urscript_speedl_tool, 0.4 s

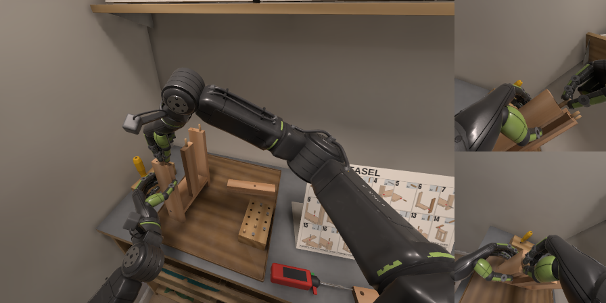R -170 316 382, 1 100 1, -81 0 59, 0, tips 15 40 125, 24 53 125, 6 52 125, -10 41 62, -21 40 56. L -189 405 384, 42 0 91, 91 1 -42, 53, tips 15 -12 124, 20 -80 125, 4 -81 125, -12 -81 122, -27 -76 109. Base. Head -13 38. Camera 631, 0 61 79, 100 0 0

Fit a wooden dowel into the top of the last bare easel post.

speedl(in_tool([0.002, 0.000, 0.003, 0.00, 0.00, 0.00]), a=5) # right
rq_move(255) # right
set_thumb([0.016, 0.104, -0.072]) # right
set_index([-0.013, -0.051, -0.028]) # right
set_middle([-0.007, -0.050, -0.034]) # right
set_ring([0.000, -0.001, -0.004]) # right
set_little([-0.001, 0.000, -0.005]) # right
speedl(in_tool([0.000, 0.000, 0.000, 0.00, 0.00, 0.00]), a=5) # left
rq_move(152) # left
set_thumb([0.000, 0.000, 0.000]) # left
set_index([0.000, 0.000, 0.000]) # left
set_middle([0.000, 0.000, 0.000]) # left
set_ring([0.000, 0.000, 0.000]) # left
set_little([0.000, 0.000, 0.000]) # left
set_base([0.000, 0.000, 0.000])
set_head([0.00, 0.00])
